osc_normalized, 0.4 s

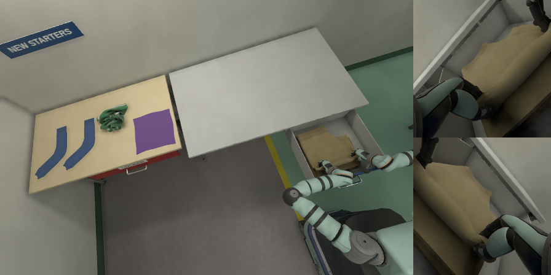R 525 -103 703, -4 -1 -100, 100 6 -4, 3, tips 11 32 104, 16 46 104, 2 48 105. L 517 94 703, -3 0 -100, -100 -3 3, 2, tips 15 -34 104, 18 -48 106, 3 -48 105. Base. Camera 386 679 1986, 39 3 -92, -25 -96 -14

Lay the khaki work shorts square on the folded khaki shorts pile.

[-0.014, -0.004, 0.027, -0.011, 0.229, 0.001, 0.48, -0.025, -0.256, 0.094, 0.003, 0.195, 0.059, 0.002, 0.149, 0.032, -0.013, 0.000, 0.033, 0.001, 0.234, -0.013, 0.49, -0.024, 0.262, 0.094, 0.006, -0.201, 0.058, -0.004, -0.138, 0.031, 0.000, 0.000, 0.000]
